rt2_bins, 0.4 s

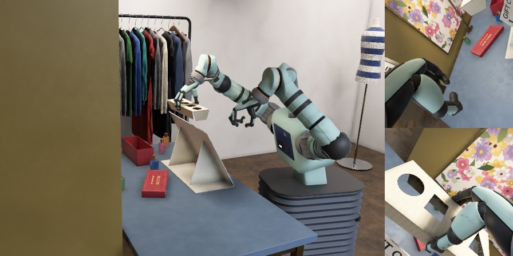R 596 14 361, 0 0 -100, 95 31 0, 72, tips 12 -7 103, 18 78 105, 3 77 106. L 461 343 359, 0 0 -100, -94 34 0, 11, tips 15 -23 90, 14 -56 92, 5 -36 62. Base. Camera 878 1565 707, -19 -95 -27, -98 19 3

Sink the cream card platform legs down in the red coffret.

0 128 127 128 128 128 128 74 128 128 128 128 128 128 128 128 128 128 128 128 128 128 128 221 128 128 128 128 128 128 128 128 128 175 37 128
